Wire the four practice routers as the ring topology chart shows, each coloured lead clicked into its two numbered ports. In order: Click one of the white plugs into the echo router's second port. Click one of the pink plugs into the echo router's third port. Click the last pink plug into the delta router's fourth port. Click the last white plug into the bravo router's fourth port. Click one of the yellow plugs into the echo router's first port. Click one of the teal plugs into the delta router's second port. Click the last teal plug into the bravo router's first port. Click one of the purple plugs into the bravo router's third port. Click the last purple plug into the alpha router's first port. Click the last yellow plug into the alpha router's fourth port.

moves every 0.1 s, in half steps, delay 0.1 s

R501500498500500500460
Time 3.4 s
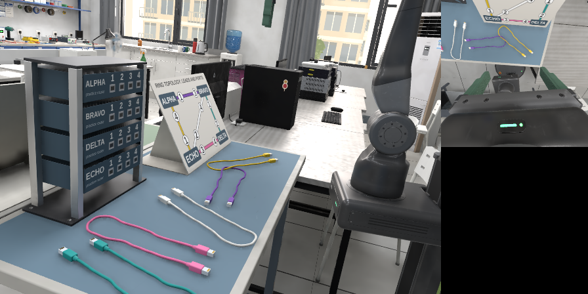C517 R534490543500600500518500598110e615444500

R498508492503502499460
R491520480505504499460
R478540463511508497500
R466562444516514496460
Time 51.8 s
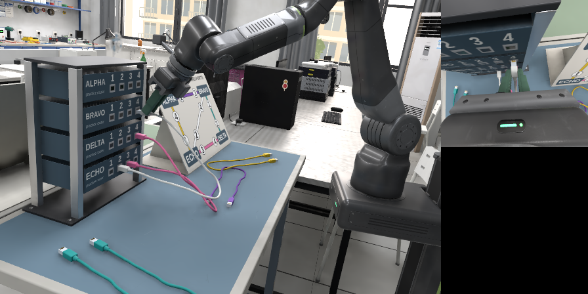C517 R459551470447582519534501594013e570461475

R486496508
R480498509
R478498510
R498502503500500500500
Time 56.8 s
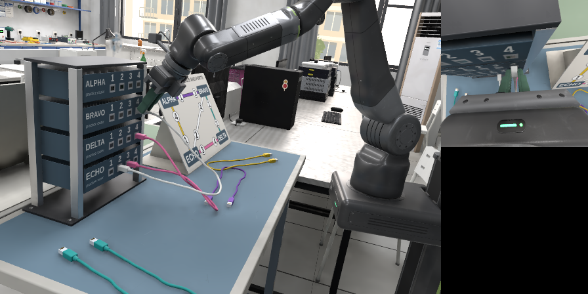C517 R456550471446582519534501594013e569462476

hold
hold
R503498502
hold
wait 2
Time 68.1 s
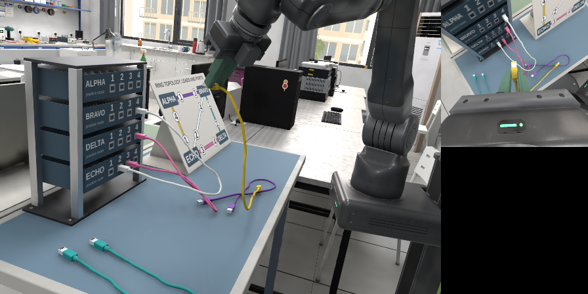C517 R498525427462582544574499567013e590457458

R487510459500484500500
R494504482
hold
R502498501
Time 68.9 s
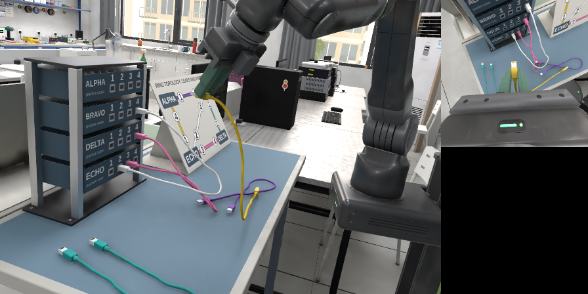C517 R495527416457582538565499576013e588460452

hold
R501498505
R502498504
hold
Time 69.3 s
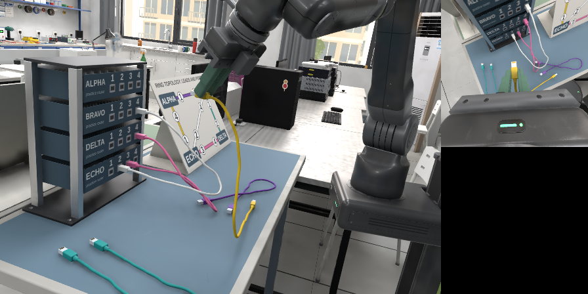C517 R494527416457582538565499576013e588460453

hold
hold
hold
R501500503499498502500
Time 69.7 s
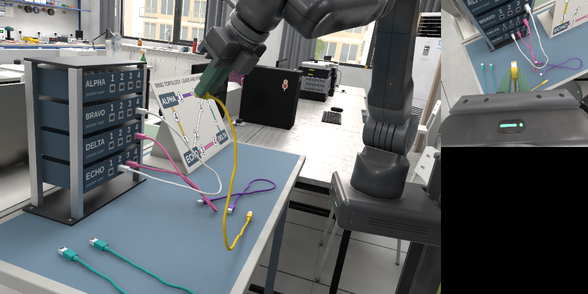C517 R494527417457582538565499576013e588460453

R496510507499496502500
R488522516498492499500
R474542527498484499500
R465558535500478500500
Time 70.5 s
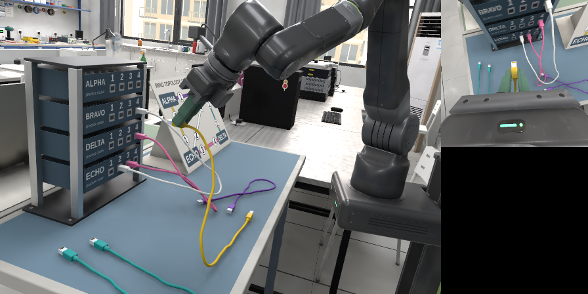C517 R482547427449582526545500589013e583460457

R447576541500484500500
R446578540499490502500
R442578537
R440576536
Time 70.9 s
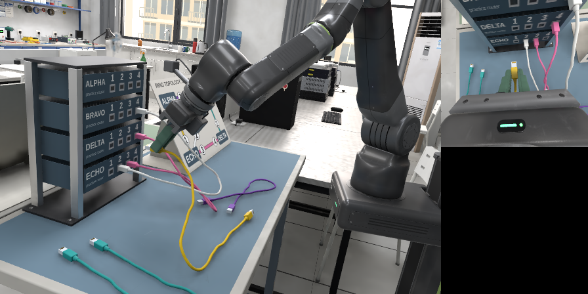C517 R470564436446582520535500594013e573465458

R441568532
R442560530500500500500
R449546525
R461534518
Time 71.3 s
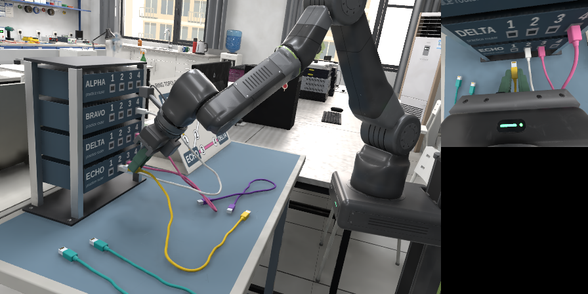C517 R457579443447582520535500594013e559476457

R477520512
R490510505
R498502503
R501498503
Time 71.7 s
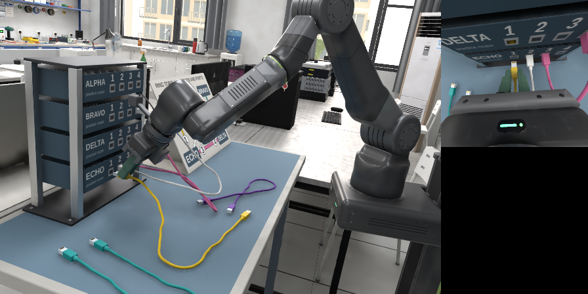C517 R452583444446582519535500594013e554481457

hold
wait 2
R500498504
R497498505501498498500
R494498506
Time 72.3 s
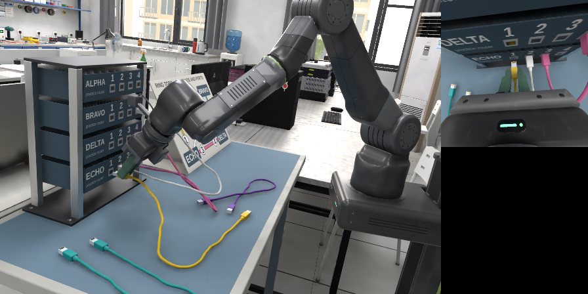C517 R452583445446582520534500594013e553481458

R492498505
R492498505
R492498505
R491498506
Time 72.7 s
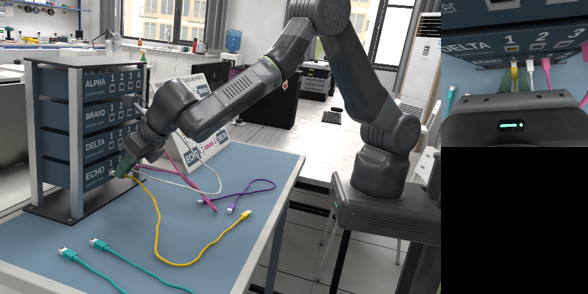C517 R450583446447582519534499594013e552482458

R491498506
R487500506
R490498505
R490498505
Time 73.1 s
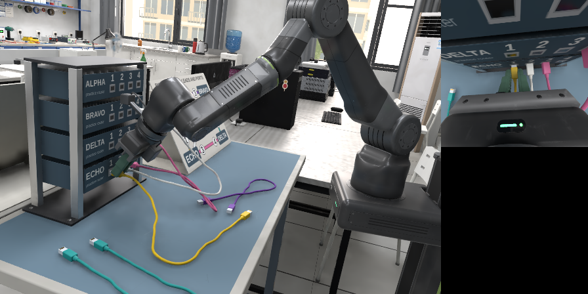C517 R448583446447583520534499594013e551483458

R484500507
R481500507
R484500507
R484500507
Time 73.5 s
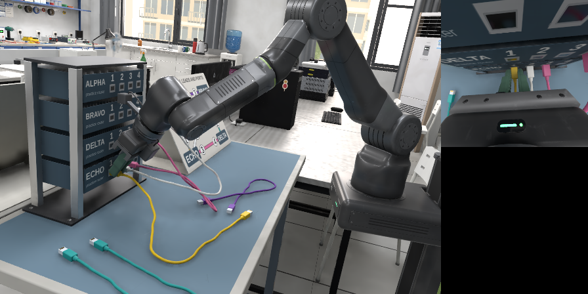C517 R447583447448583519534499594013e550484458

hold
hold
R496498502
R504498500
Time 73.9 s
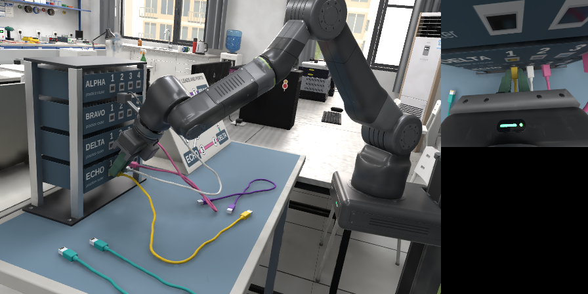C517 R447583447448583519534499594013e550485458

R504498500
hold
hold
R503496502500500500514
R503496502500500500510
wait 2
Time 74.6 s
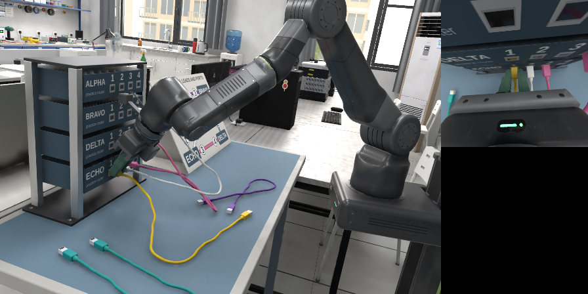C517 R447583447447583519534500594013e550484458

hold
hold
R502498501
hold
hold
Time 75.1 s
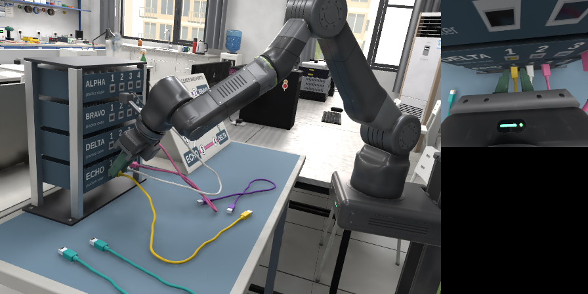C517 R447583447447583519534500594023e551484458

R503494502
R511482497
R525468494
R539456486
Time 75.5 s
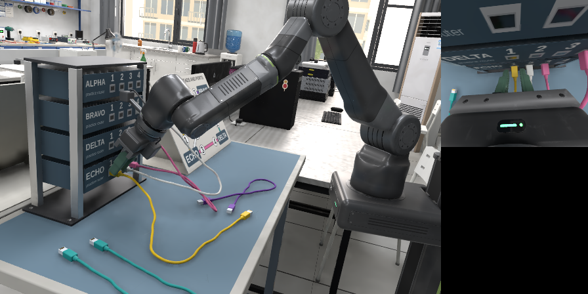C517 R448581446447583519534500594023e551483458

R547450477500502500500
R543464460501504498504
R527492439501506498500
R508520421501508498500
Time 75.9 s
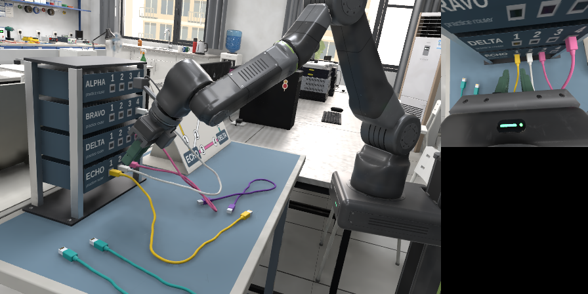C517 R457573439448583521535499594023e559476457

R494534405501508498500
R488540399500510500500
R487540401498512503500
R489544409500512504500
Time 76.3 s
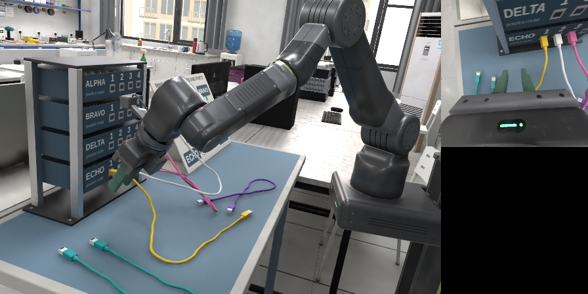C517 R455581418450583525542498591027e556487444

R491554418500512504500
R493556435498512503500
R496544460499510502500
R500524481
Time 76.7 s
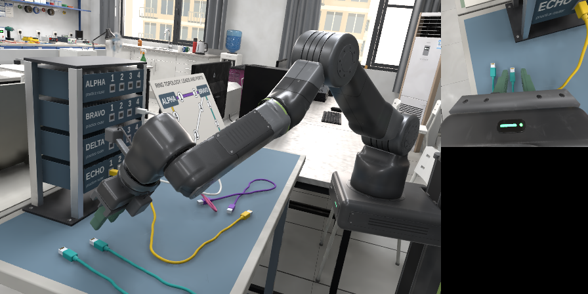C517 R453592402451582529550500586027e552505432

R502508492
hold
hold
R501498503
R501502503
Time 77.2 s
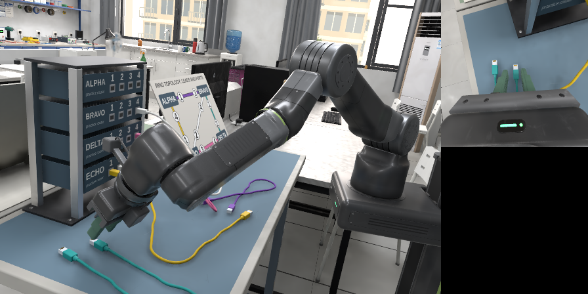C517 R453594400451582530551500586027e552510429

R503510502500502500500
R505520503
R505530503498502499500
R502528504
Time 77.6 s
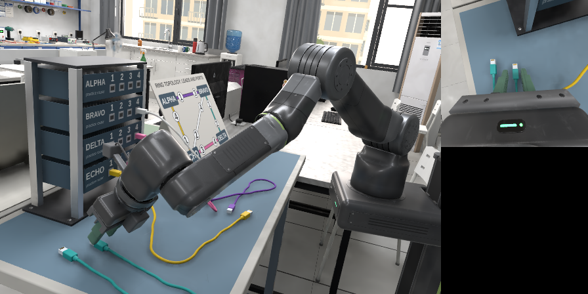C517 R453598400451582530552500585027e551512429

R501518503
R503506502
hold
R502498501
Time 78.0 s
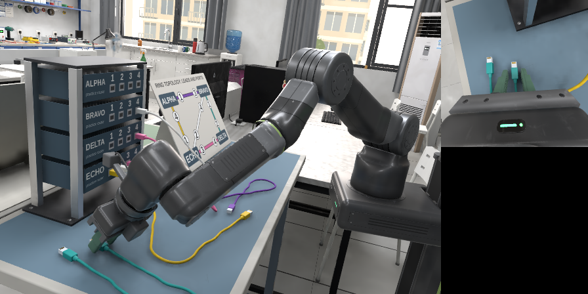C517 R453602401452582530553500585027e550514429

hold
R502498501500500500473
R503498502
hold
hold
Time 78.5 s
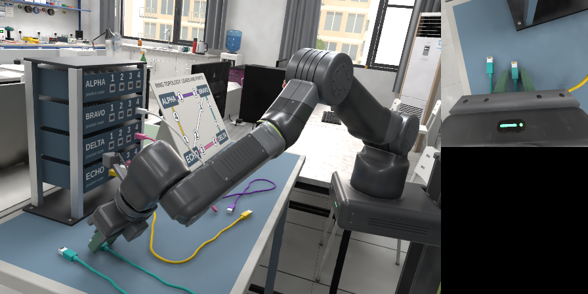C517 R453602401452582530553500585027e550514429

hold
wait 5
R502496501
R503496499
hold
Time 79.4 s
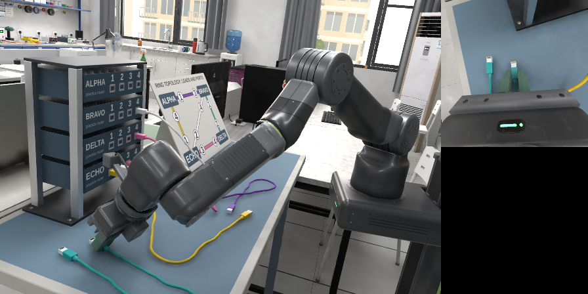C517 R453602401452582530553500585013e550514429

hold
hold
R502488504
R502474504
R503454507
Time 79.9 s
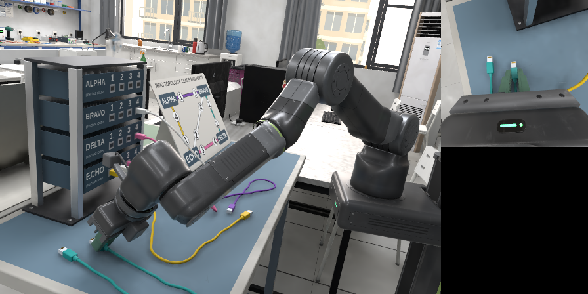C517 R453601401452582530553500585013e551513429

R507438511
R512428526500496500500
R519424542502494501500
R525424555502492501500
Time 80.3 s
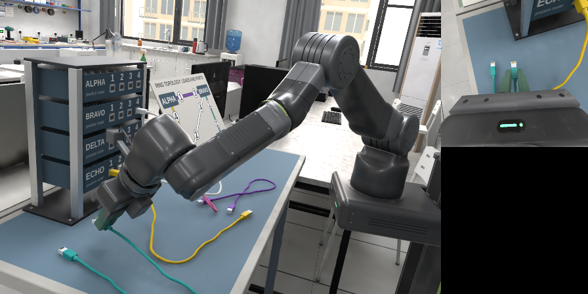C517 R454590403451582529551500586013e553504432

R527426563500492500500
R527430570500490500500
R525436574500490500500
R521446581500492500500
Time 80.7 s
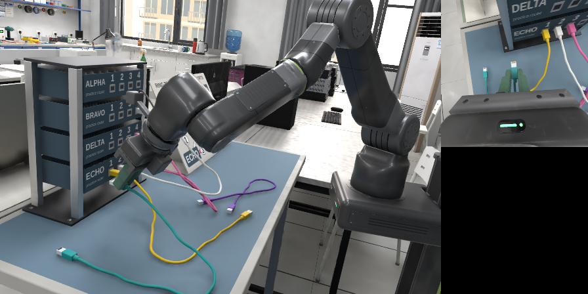C517 R459574416449582526546500589013e560485443

R515458591501492498500
R511470598501492498500
R507480600501492498500
R497490590501494498500
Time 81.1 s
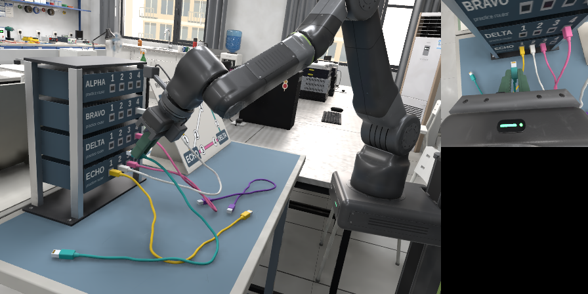C517 R463565435448582523540500592013e565472456

R483496574501496498500
R472506551
R469512532
R476512516
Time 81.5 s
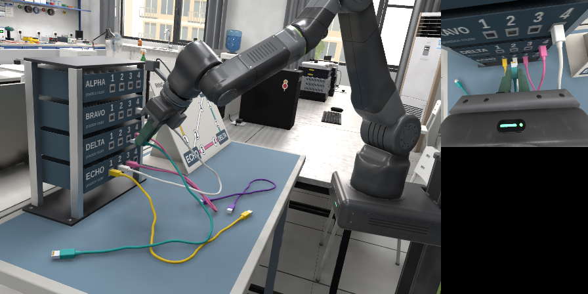C517 R459565451448583521536499593013e564469464

R490508508
R498502503
hold
hold
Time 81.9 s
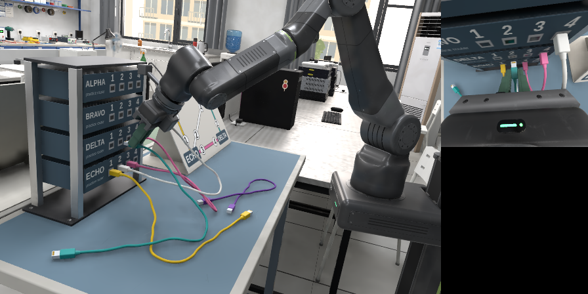C517 R456567453448582522536498593013e561471464

hold
R500496500498498499500
R497496501497498498500
R493498503497498498500
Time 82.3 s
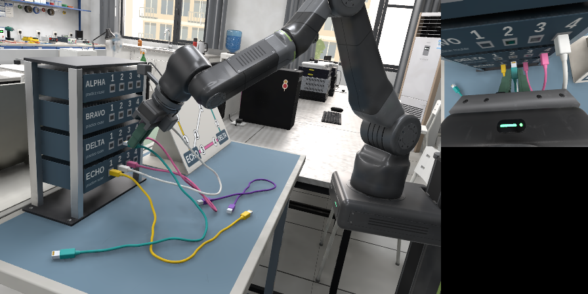C517 R455567453448583521536499593013e561471464

R491498506
R491498506
R492498505
R492498505
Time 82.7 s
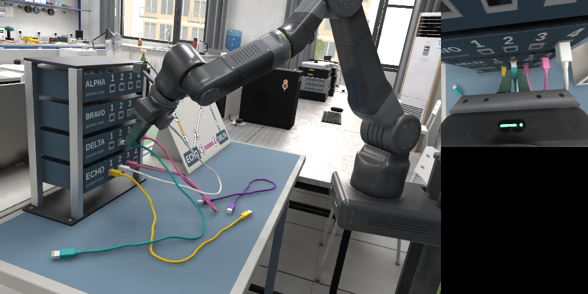C517 R453567454449584519535500594013e560472465

R491498506
R490498505
R490498505
R490498505
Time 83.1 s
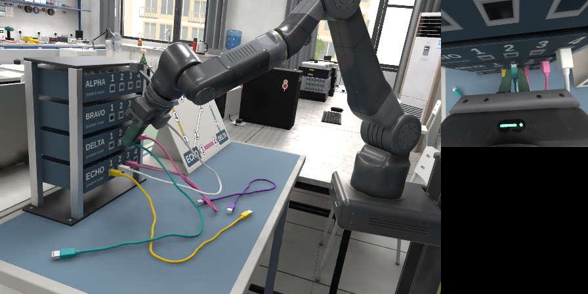C517 R451567455449584520535500594013e558473465

R487498506
R484498507
R481498507
R484498507
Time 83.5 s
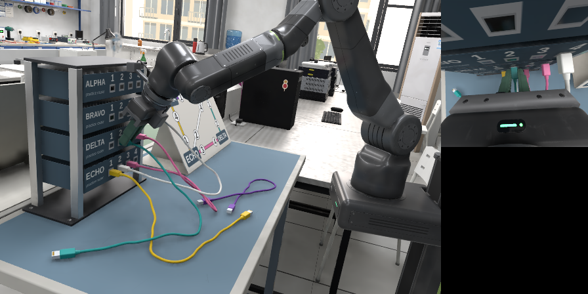C517 R450567455450584520535499594013e557474465

hold
hold
R496498502
R504496500
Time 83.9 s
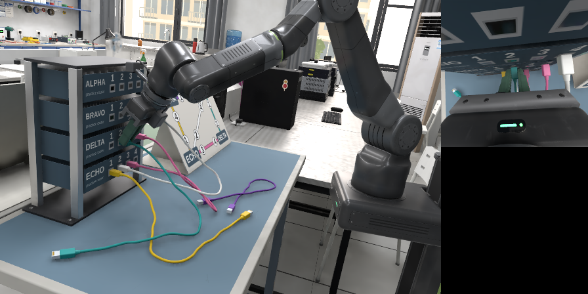C517 R450567455450584519535499594013e557475465

R505496499
R504496500
hold
hold
R504496500500500500514
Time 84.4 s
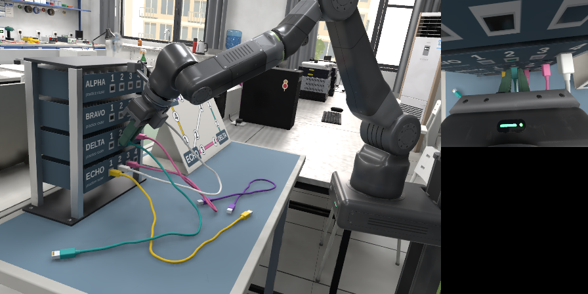C517 R450567455449584520535500594013e557474465

R504496500500500500510
hold
hold
hold
hold
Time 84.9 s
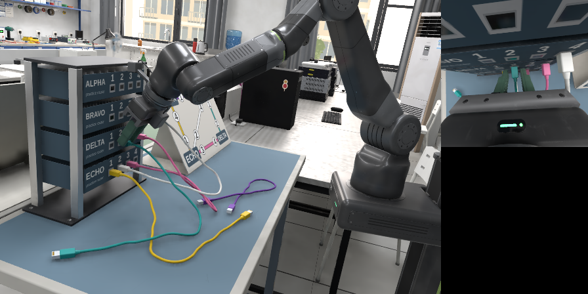C517 R450566455449584520535500594023e558473465

R501498503
R501498503
hold
R503494502
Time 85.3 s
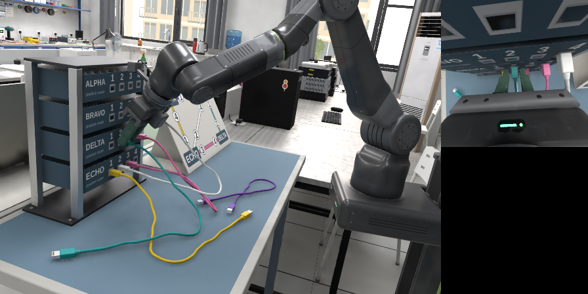C517 R450566455449584520535500594023e558474465

R510484499
R520472494
R533458487
R546450481500498500500
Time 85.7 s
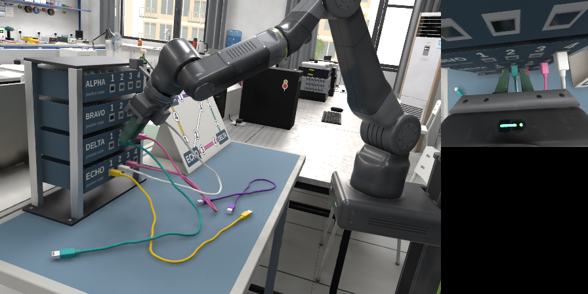C517 R451564454449584519535500594023e560472465

R540460468500492500504
R523486451502486497500
R501520433505478496500
R483546417505470496500
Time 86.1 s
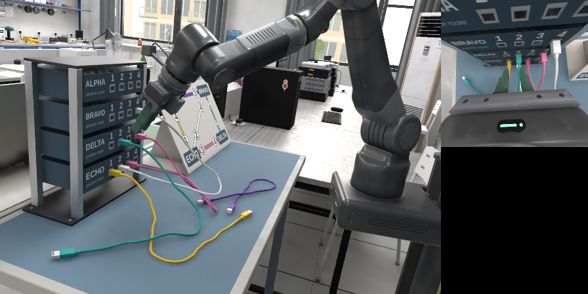C517 R459556447448584517530499596023e567467464

R473558409505466496500
R470560407504464498500
R470558407504464500500
R469554404502464504500
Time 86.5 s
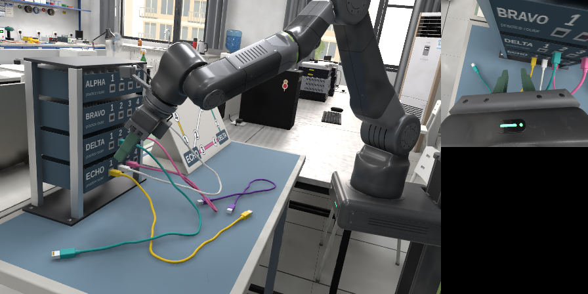C517 R453568427448585508506494600027e560477454

R469552401501466505500
R468554406501466505500
R471558410501466505500
R473560418503470507500
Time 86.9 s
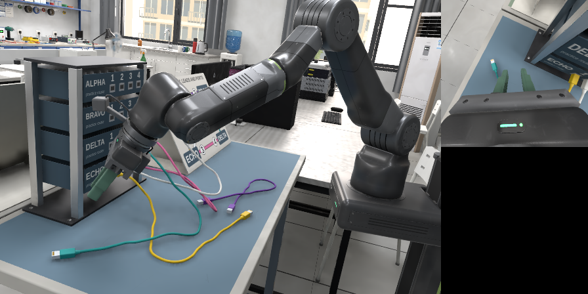C517 R446581406445584496480491598027e553491444

R478554433501476505500
R486538454501482505500
R493518477500490504500
R498506492499496502500
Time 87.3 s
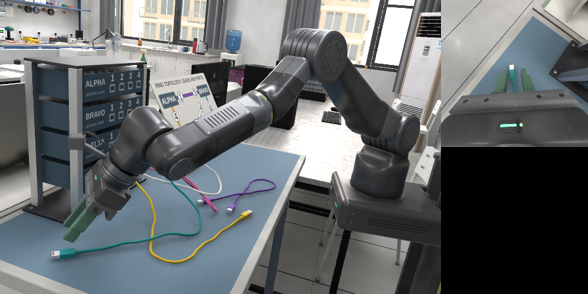C517 R441593391444582488463488592027e548505437

hold
hold
R503496502
R505500503
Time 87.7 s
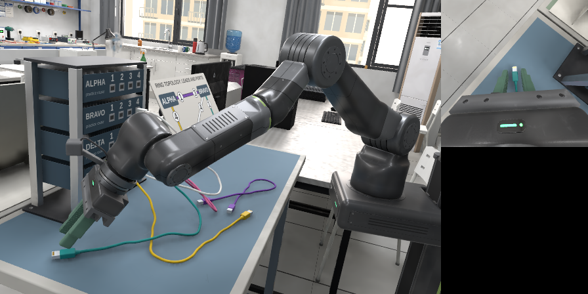C517 R440594390444581486461488591027e548507436

R506508506
R505520508
R505530508
R504530505
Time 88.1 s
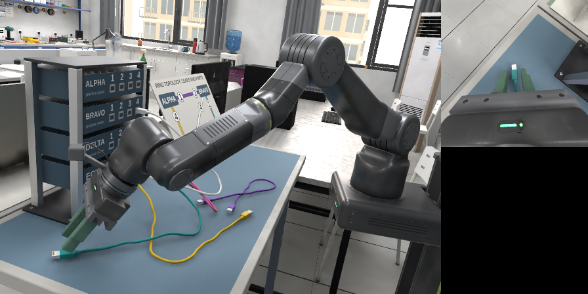C517 R441597391443581486461488591027e547507436

R502520504
R502508501
hold
R503498502
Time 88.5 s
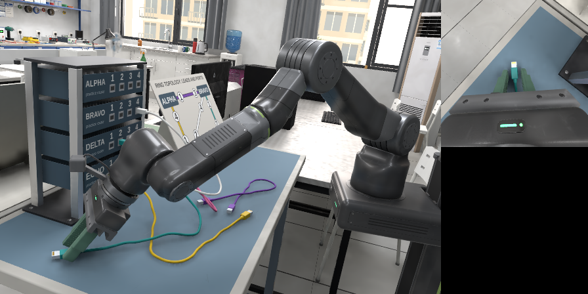C517 R441601391443581486461488592027e546510436

R503498502500500500473
hold
hold
hold
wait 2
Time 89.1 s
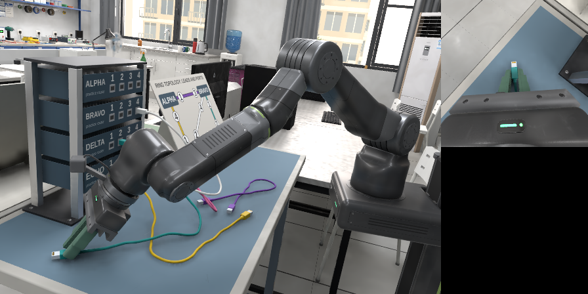C517 R441601391444581486461488591014e547510436

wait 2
R501486503
R502470504
R505448508499504502500
R510432515497508501500
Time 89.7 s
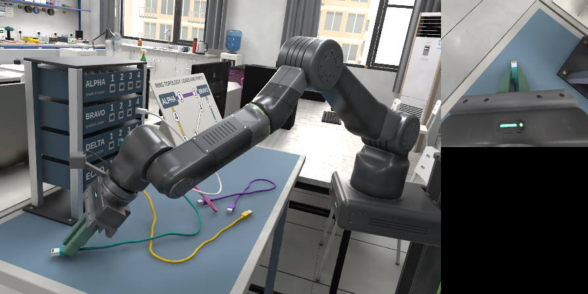C517 R441599392444581486461488591013e547508436

R517424534496514500500
R524420552496522500500
R531420565494528499500
R535420573494532499500
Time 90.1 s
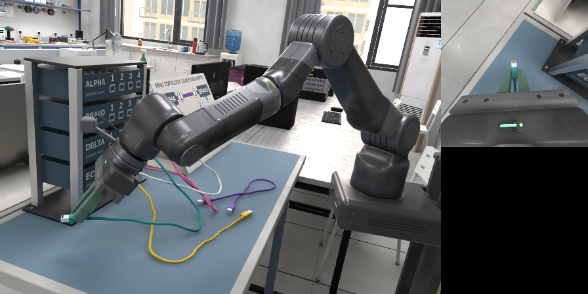C517 R444583398442581490471491595013e552495441

R535422577494534499500
R536422576492534498500
R535424577492534498500
R533424581496534500500
